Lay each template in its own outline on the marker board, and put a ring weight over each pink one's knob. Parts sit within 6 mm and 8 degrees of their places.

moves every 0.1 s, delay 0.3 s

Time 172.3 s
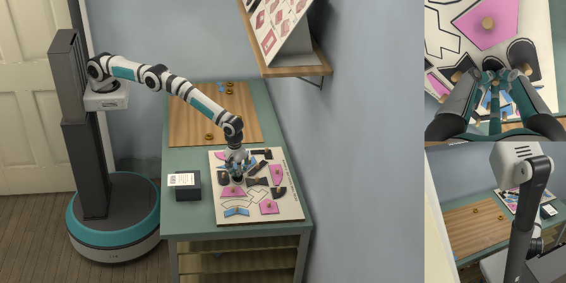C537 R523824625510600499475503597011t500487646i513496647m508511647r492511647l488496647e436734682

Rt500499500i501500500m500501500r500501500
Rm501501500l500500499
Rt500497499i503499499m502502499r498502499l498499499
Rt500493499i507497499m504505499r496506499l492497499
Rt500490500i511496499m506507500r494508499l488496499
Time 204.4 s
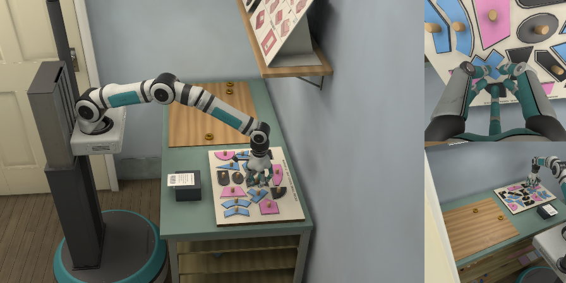C537 R543815603501600501584499554036t500474647i525492647m516521647r484521646l476492647e450716625

R493499558500501500500
R494499557500501500500
R494499556500501500500
R494499557500501500500
R494499557501501500500
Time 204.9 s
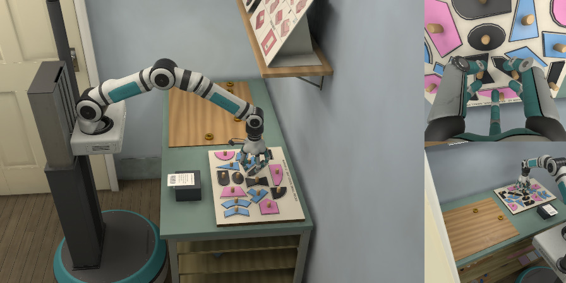C537 R541815632502600501585498552059t500463647i535489647m522530647r478530646l465489647e449707638

R494499556501501499500
R494499556501501499500
R494498556501501500500
R494499556500502500500
R494499556
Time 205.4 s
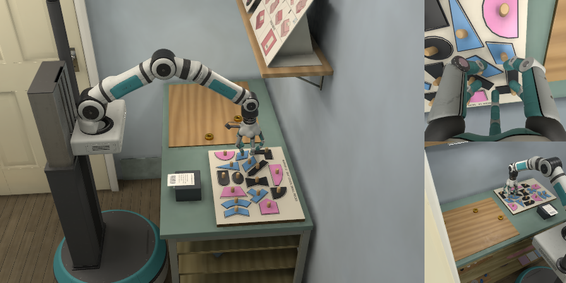C537 R538815662503600500586497550059t500463647i536488647m522531647r478531646l465489647e447703652

R493499557
R494499556501501500500
R494499555
R494499555501501499500
R494499556
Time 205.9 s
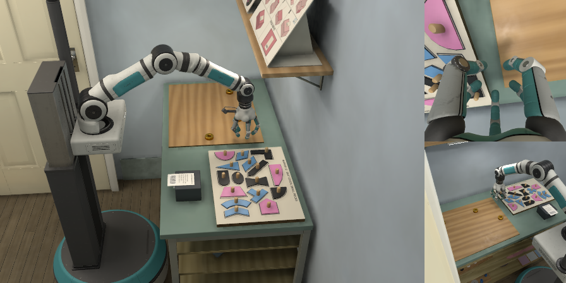C537 R535815693503600500587497548059t500463647i536488647m522531647r478531646l465489647e446705666

R494498556501501499500
R494499556
R494499552500501500500
R495499544500501500500
R496498534
